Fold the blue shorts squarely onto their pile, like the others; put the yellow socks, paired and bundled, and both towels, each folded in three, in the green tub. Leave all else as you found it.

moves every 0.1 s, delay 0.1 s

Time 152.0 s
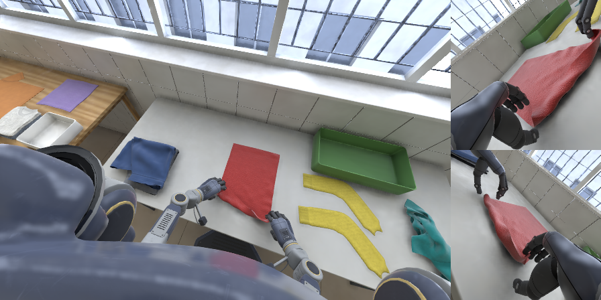C559 R552703272493595530478469593047t515516624i521578625m504577625r487578622l472580609e529615186 L494703308524595519425531441047t515484625i521422625m504422625r487422622l472420609e444623222 E517559

Ri500498500
R500501500
L500501500
Ri500501500
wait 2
R500501499 L500500499
R500501497497501499500 L499500495498499502500
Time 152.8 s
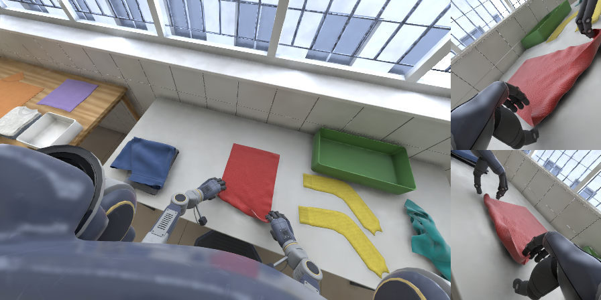C559 R552703272493595530478469593047t515516624i521577625m504578626r487578622l472580609e529615186 L494703308524595519425531441047t515484625i521422625m504422625r487422622l472420609e444623223 E517559

R500500494495502499500 L497500491496497505500
R500498490492502499500 L495499487493495507500
R500497487490502498500 L492497483492493509500
R502496485491503498500 L490495481493493509500
R503494484493505498500 L489494481494493507500
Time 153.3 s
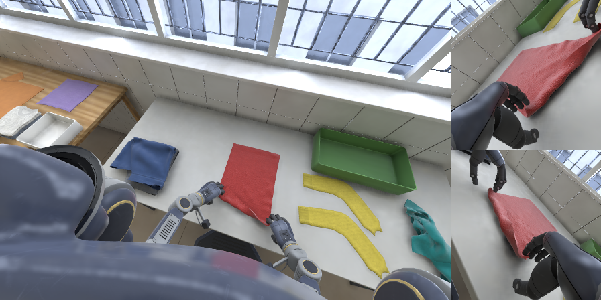C559 R553703267496598518481482596048t515516624i521577625m504578626r487578622l472580609e529612183 L491703302511599510428515433047t515484625i521422625m504422625r487422622l472420609e443620218 E517559

R504492486493506499500 L490492485494493506500
R504490490494505499500 L491490490495493505500
R506488494495505499500 L493488496496494503500
R507486498496506500500 L494486500498494501500
R506483500497506500500e490494500 L495483502499494501500
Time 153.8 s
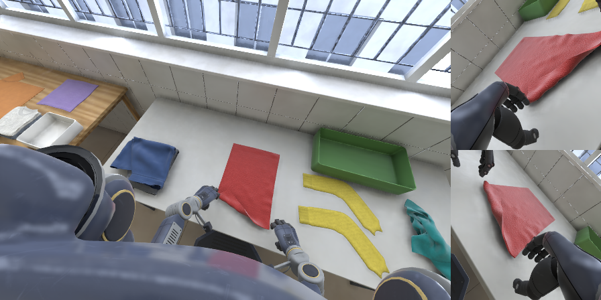C559 R555697261499600507491493599048t515516624i521577625m504578626r487578622l472580609e524607180 L485697296502600502436503423047t515484625i521422625m504422625r487422622l472420609e452614209 E517559

R506480501497505500500e495493497 L495480501499494501500
R506477502497505500500e496493496 L496477501499494501500
R507476503497505500500e495494498 L497476501499494501500
R506480503497504500500e496496499 L497480501499495500500e506494494
R504485503498503500500e497498500 L498486501499497500500e499496496
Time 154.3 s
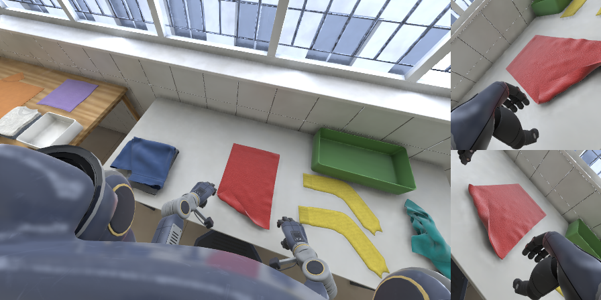C559 R559686261500600501501499600048t515516624i521577625m504578626r487578622l472580609e520603179 L483685296500600501446501416047t515484625i521422625m504422625r487422622l472420609e460609204 E517559

R501492502499502500500e498499500 L499493500
hold
hold
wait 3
R500501501
hold
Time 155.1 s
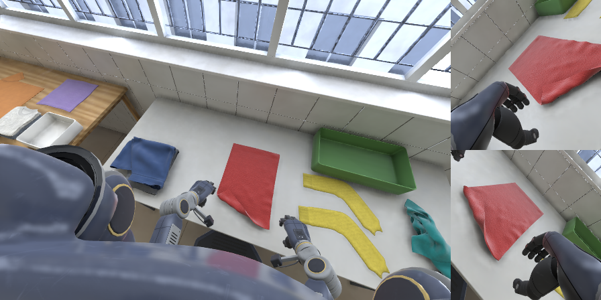C559 R559683262500600500503500600048t515516624i521577625m504578626r487578622l472580609e519602179 L483683296500600500447500415047t515484625i521422625m504422625r487422622l472420609e460608203 E517559

hold
hold
L507500505499501501500t500508500i500492500m500492500r500492500l500492500e499506506
L515501511497502502500e500514514
L523503516494503504500m500494500e506521523
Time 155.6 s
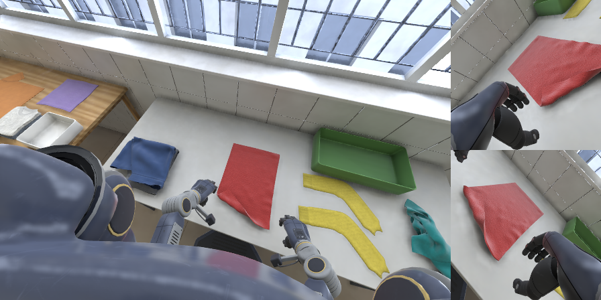C559 R560683262500600500503500600048t515516624i521577625m504578626r487578622l472580609e519602180 L485683298499600499446498416055t515488625i521418626m504418625r487418622l472415609e460609204 E517559

L528505519493503505500e510525531
L527507520493504505500e507525534
L526509517493504505500
L523511514493504505500
L520513512493504504500
